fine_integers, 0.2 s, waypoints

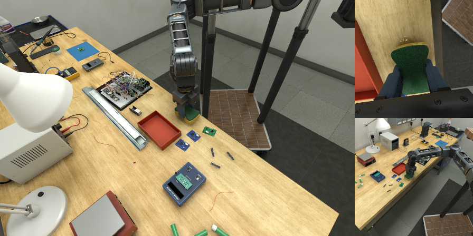R 646 -396 35, 0 -1 -100, -71 70 0, 45. Camera 1158 -373 603, -64 -8 -77, -4 100 -7
64602,-39617,3452,12084,-28927,48,4475

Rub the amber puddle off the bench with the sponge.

64635,-39624,2171,12071,-28894,-99,4355
